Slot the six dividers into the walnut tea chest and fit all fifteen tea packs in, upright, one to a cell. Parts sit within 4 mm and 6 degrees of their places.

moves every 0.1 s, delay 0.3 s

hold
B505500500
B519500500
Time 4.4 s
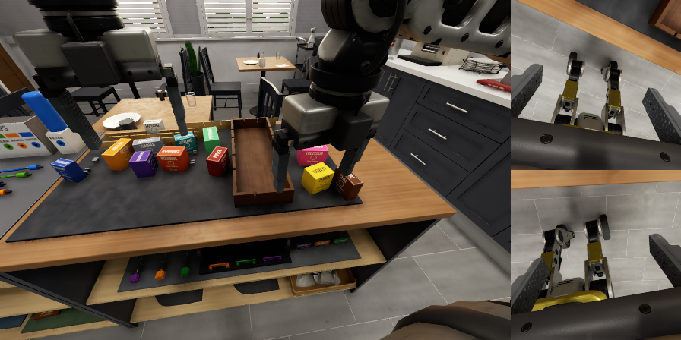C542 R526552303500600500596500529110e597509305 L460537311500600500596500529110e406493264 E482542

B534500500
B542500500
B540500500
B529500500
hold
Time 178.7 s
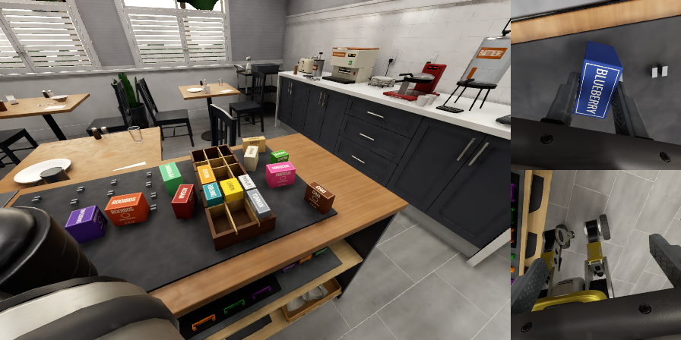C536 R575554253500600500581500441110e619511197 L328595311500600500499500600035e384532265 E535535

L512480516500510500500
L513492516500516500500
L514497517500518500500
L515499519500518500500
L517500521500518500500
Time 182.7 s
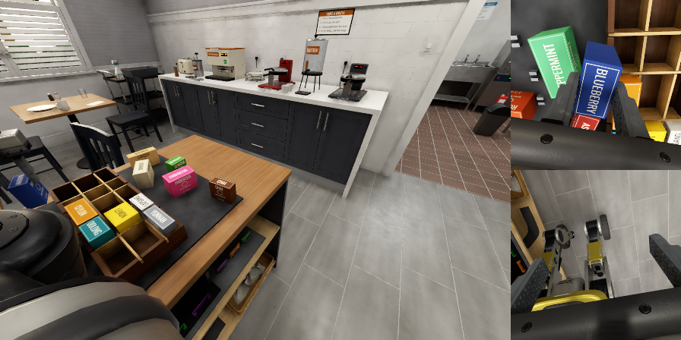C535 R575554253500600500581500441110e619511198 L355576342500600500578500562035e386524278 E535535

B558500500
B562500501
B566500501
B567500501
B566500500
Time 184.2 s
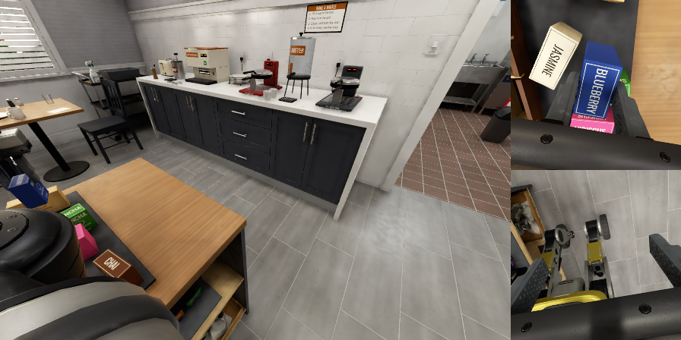C536 R574554253500600500581500441110e618511197 L355576342500600500578500563035e385523277 E535535

L498500499 B500500546
R500500501 L499500499 B500500556
B500500558
R499500500 L500500499 B500500551
L500500500 B501500538
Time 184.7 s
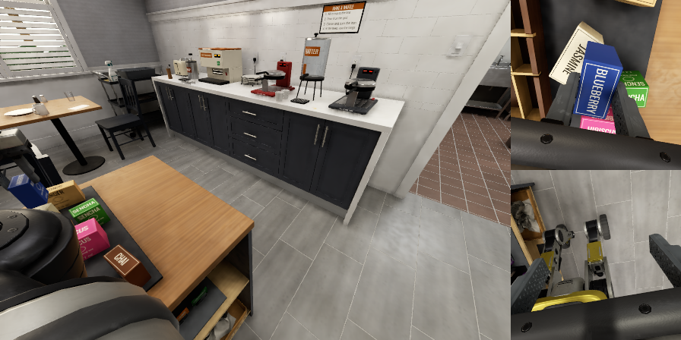C536 R574554253500600500581500441110e619511197 L355576342500600500578500563035e385523277 E535535

L501500501 B501500519
R501500500
R501500499 L502499502
hold
L500500500
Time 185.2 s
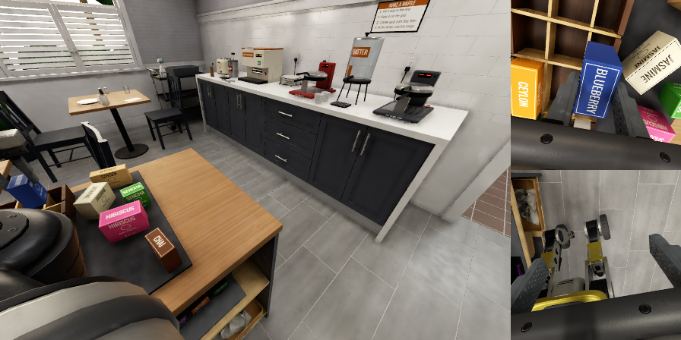C536 R574554253500600500581500441110e619511198 L355576342500600500578500563035e385523277 E535535

hold
hold
hold
L500504500502500502500
L501509500504500504500
L502509499504500503500
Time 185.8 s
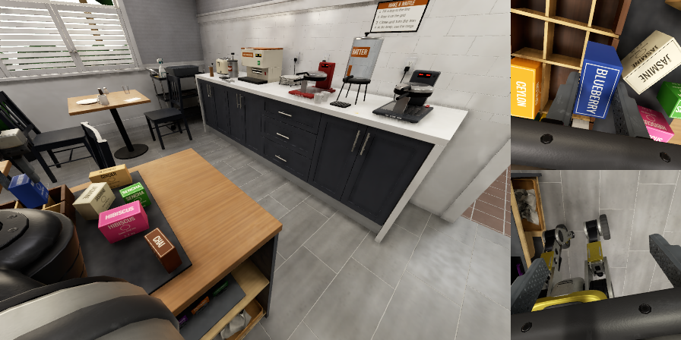C536 R574554253500600500581500441110e619511197 L355576342500600500578500563035e385523277 E535535

L501507499503499502500
L501504499502499501500
hold
L500500500
hold
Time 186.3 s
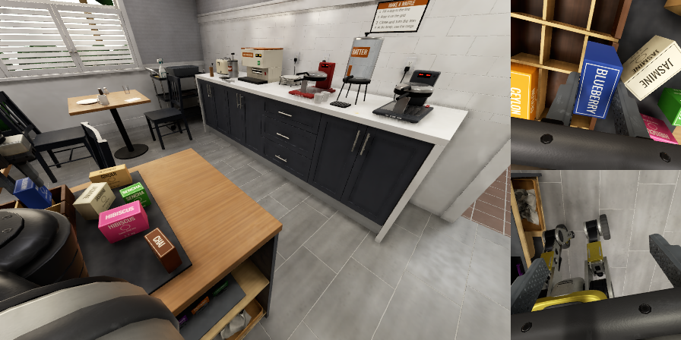C536 R574554253500600500581500441110e619511197 L356579342496600505577500564035e385524272 E535535

L500502501
L500514500
L500526500
L501521501
L501509502
L501503501
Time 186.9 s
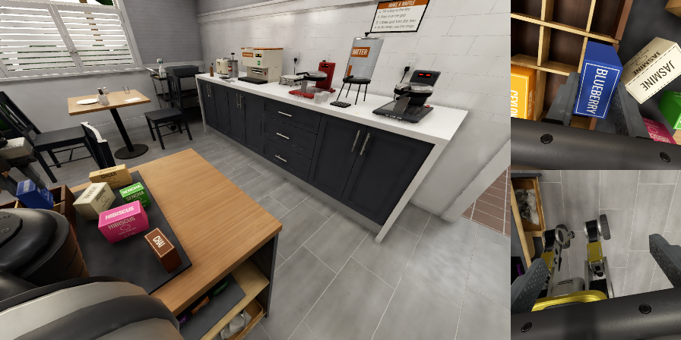C536 R574554253500600500581500441110e619511197 L356582342495600506577500564035e384525272 E535535

L501503500
L501503499
hold
L500502499
L500504500499500499500
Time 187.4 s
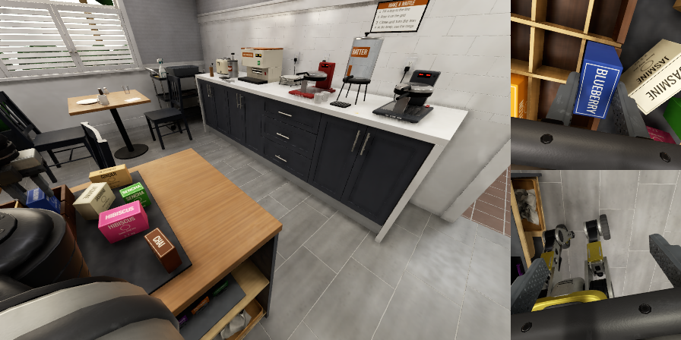C536 R574554253500600500581500441110e619511197 L356588343495600506577500564035e384527272 E535535

L499508501497500498500
L498512502496500497500
L498518502497500497500
L498522501497500498500
L499517501
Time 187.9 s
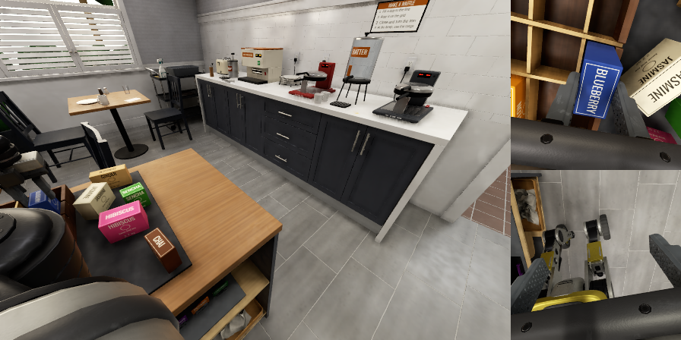C536 R574554253500600500581500441110e619511197 L356591343497600504577500564035e384527274 E535535

L499510500
L500504499
hold
L500501500
hold
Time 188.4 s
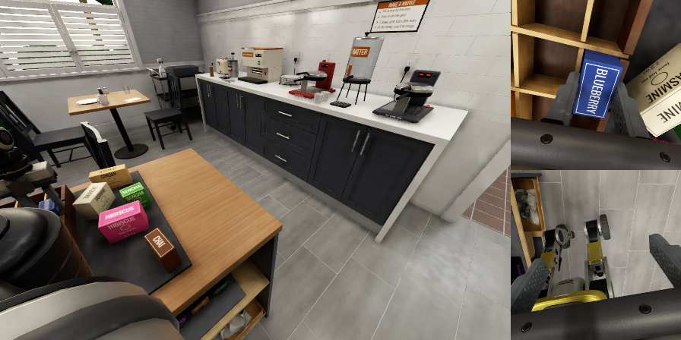C536 R574554253500600500581500441110e619511197 L355600343500600500577500564035e385530279 E535535

L500501500500500500509
hold
hold
hold
L500497500
L501482502
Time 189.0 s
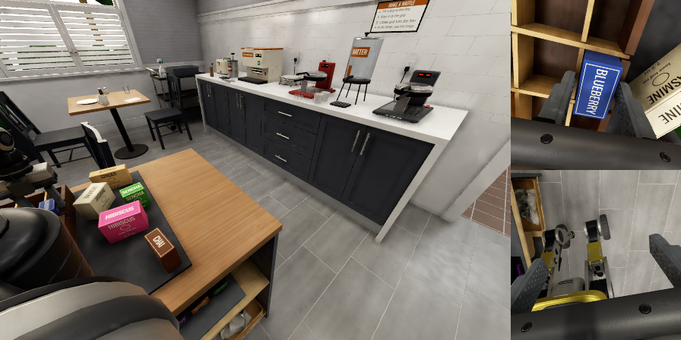C536 R574554253500600500581500441110e619511197 L355600343500600500577500564044e385531279 E535535

L502468505500499500503
L504474511501494500500
L506488516502488499503
L506497518502484499500
L506499518502482500503
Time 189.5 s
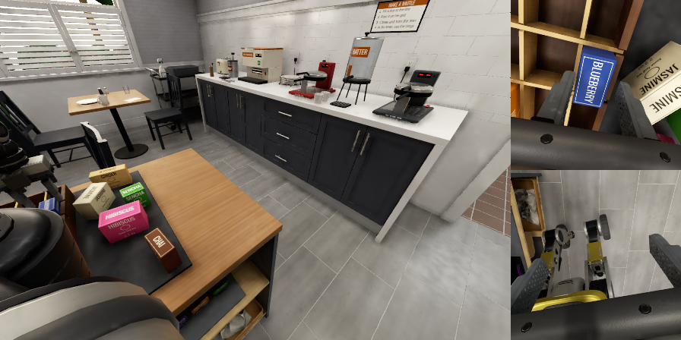C536 R574554253500600500581500441110e619511197 L356593344500600500577500564047e385529279 E535535

L507500518503481500500
L508501519503481500504
L507501520503481500500
L507501521503482500503
L507501521503482500500
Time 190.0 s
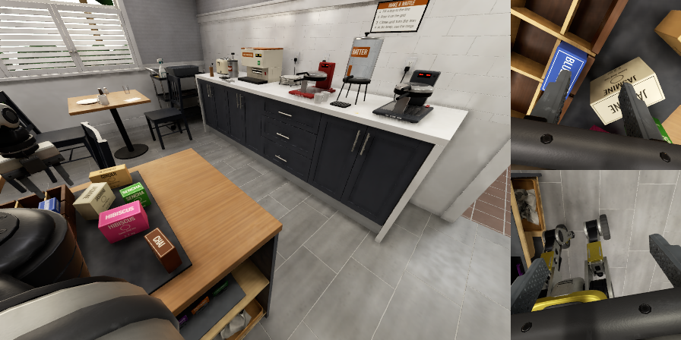C536 R574554253500600500581500441110e619511197 L359589353500600504555496584053e387528285 E535535

L508501521503481500503
L508501521503481500500
L507501521503482500500
L507501521503482500500
L507501521502482500500
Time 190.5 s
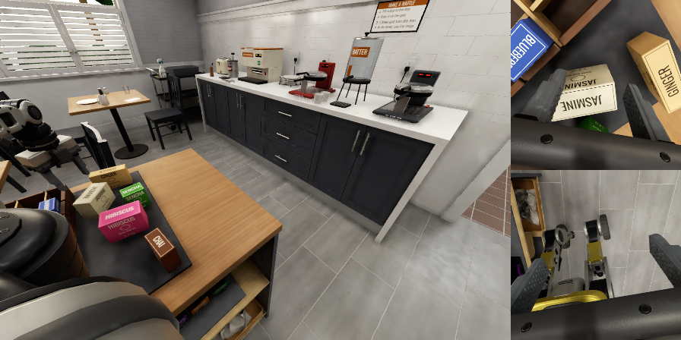C536 R574554253500600500581500441110e619511197 L363590365498600509522492597063e389529292 E535535

L507501521502481500500
L507501521503481500503
L508501521503482500500
L507501520503482500500
L507501519503483500500
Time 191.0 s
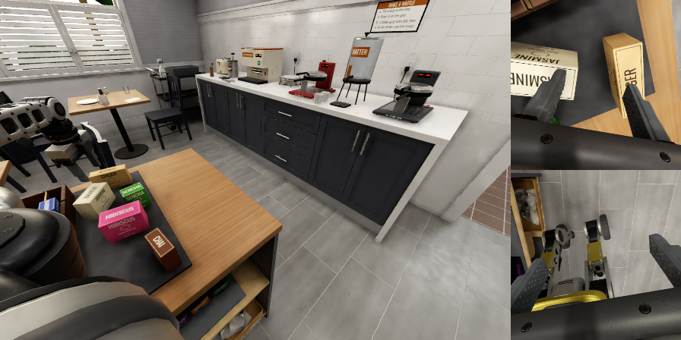C536 R574554253500600500581500441110e619511197 L367590376494599512487487598063e394531301 E535535

L506501517503485500500
L505500514502488500500
L503500510501491500500
L501500505
hold
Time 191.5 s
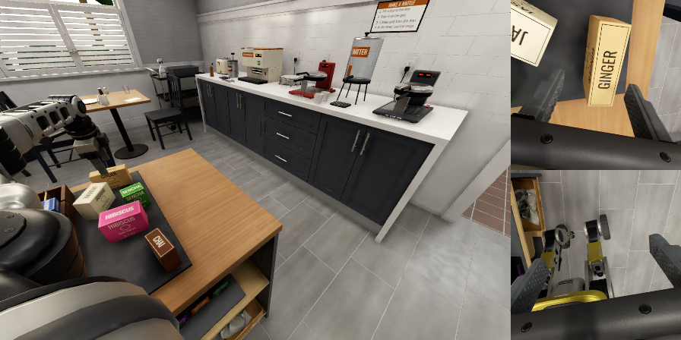C536 R574554253500600500581500441110e619511197 L372591387490598515456482588066e399534310 E535535

L500500500
hold
L499502500500500500497
L492511499501501501500
L486520498501502501497
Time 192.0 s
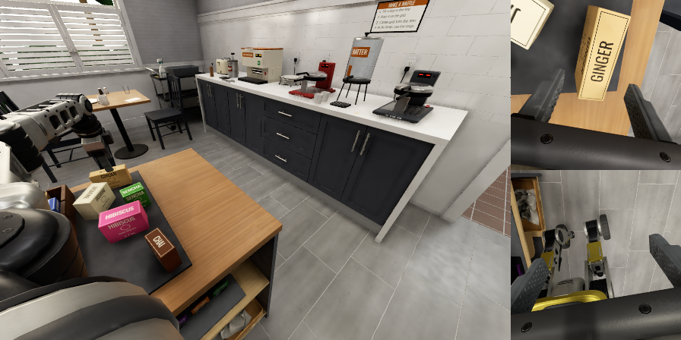C536 R574554253500600500581500441110e619511197 L372591389489598515449481584066e402535313 E535535

L488522498500501501497
L494518501500500500497
L498510501500500500497
L500503501500500500497
L500500500500500500497
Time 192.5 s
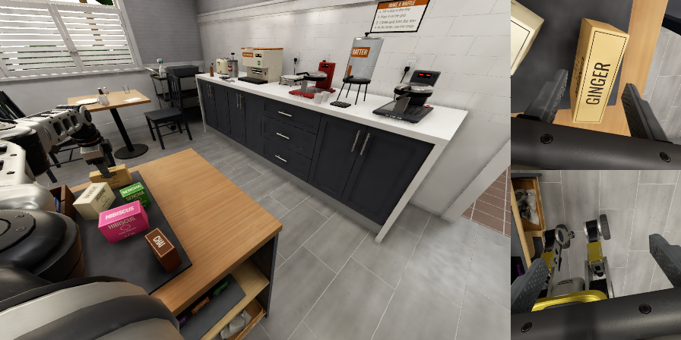C536 R574554253500600500581500441110e619511197 L368599389488598516451480585059e403536314 E535535

L500499500500500500497
L500500500500500500497
L500500500500500500497
L500500500500500500497
L500500500500500500497
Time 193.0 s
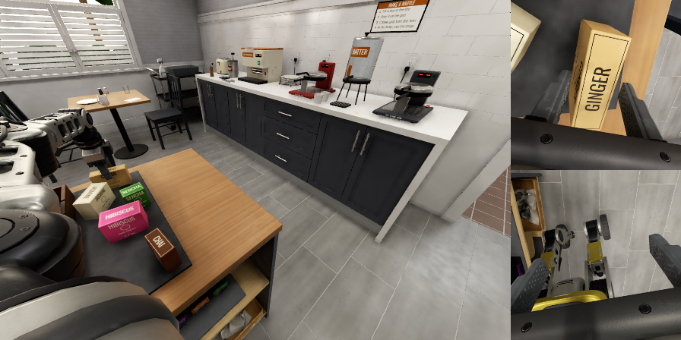C536 R574554253500600500581500441110e619511197 L368600389488598516451480585051e405537316 E535535

L500500500500500500497
L500500500500500500497
L500500500500500500497
L500500500500500500497
L500500500500500500497
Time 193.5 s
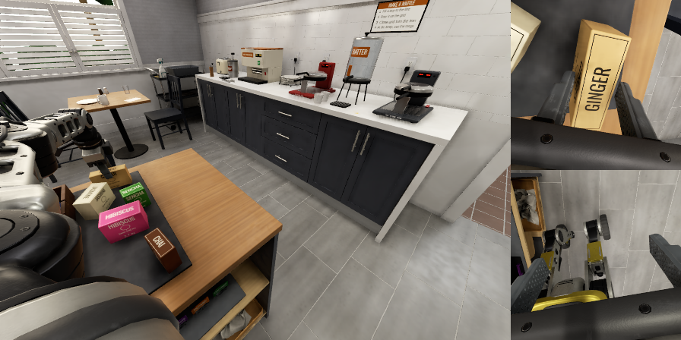C536 R574554253500600500581500441110e619511197 L368600389488598516451480585044e405537316 E535535

L500500500500500500497
L500500500500500500497
hold
hold
L500498500500500500497
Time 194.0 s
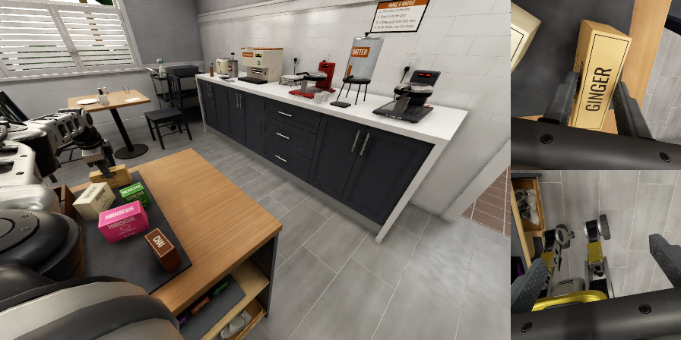C536 R574554253500600500581500441110e619511197 L368600389488598516451480585038e405537316 E535535

L500487500
L500473500
L500460500
L500454498
L500458491500502500500
L500467483500505500500
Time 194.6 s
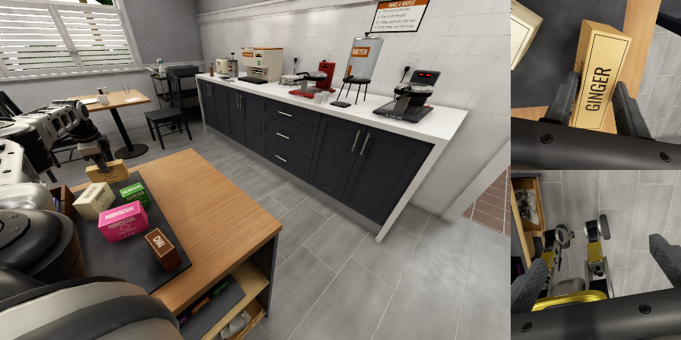C536 R574554253500600500581500441110e619511197 L368592389488598516451480585037e404536315 E535535

L500480480500511500500
L501491480500516499500
Re500500500 L502498479500518499500e484502474
L502499476500519499500
L502499474500519499500
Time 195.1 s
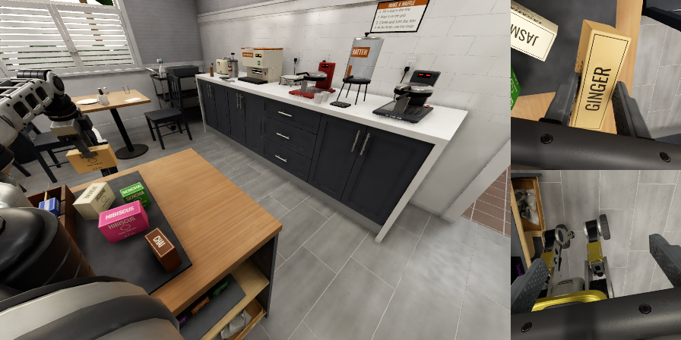C536 R574554253500600500581500441110e619511197 L368575382491598517461480590037e397532307 E535535

L501499472499518499500
L502500471499518499500
L502500471500519499500
L501499471500519499500
L501499471499518499500
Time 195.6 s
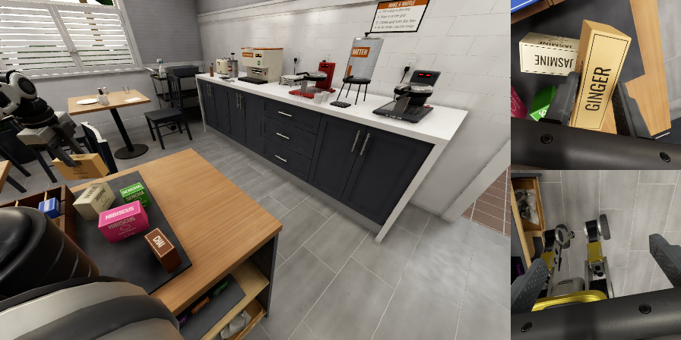C536 R574554253500600500581500441110e619511197 L368574368498598519494481598037e389533291 E535535

L502500472499518499500
L502500471500518499500
L501499471500518499500
L501499471500518499500e499507477
L501500471500518499500
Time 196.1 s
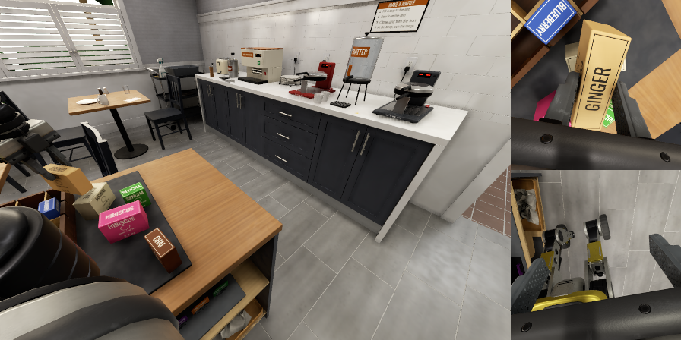C536 R574554253500600500581500441110e619511197 L369574352506598518528481594037e384534276 E535535

L501501471499518499500
L501500472499519499500
L502500474500519500500
L501501478500516500500
L501503482499513499500
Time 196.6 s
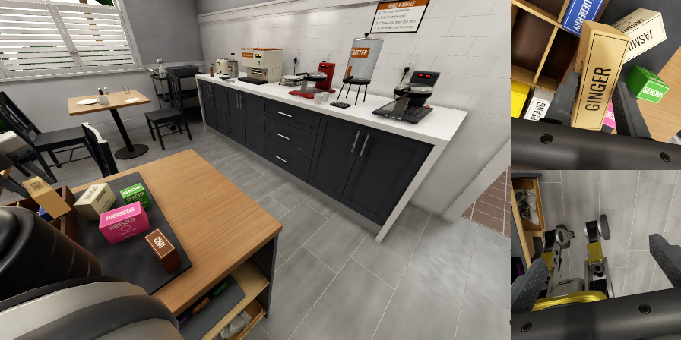C536 R574555253500600500581500441110e619512197 L370575336513598514558481579037e384538263 E535535

L501508487499508499500
L500511490500503500500
L500508495
hold
L500500500
